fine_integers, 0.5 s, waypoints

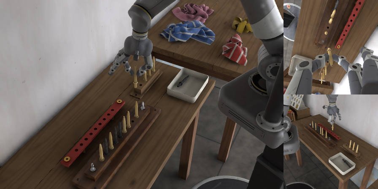R 506 271 1075, 7 6 -100, 73 67 10, 6, tips 0 -16 175, 30 99 175, 0 13 178, -30 95 176. Base. Camera -414 982 1965, 58 -47 -66, -62 -78 1
50623,27095,107473,12475,28333,1321,600,0,-1646,17537,3034,9862,17508,0,1284,17778,-3035,9505,17585,0,0,0

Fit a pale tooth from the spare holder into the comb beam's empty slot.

43987,34011,104297,12508,28394,1380,0,0,-373,17042,3034,9863,17518,0,-726,16844,-3034,9490,17590,-6,0,3
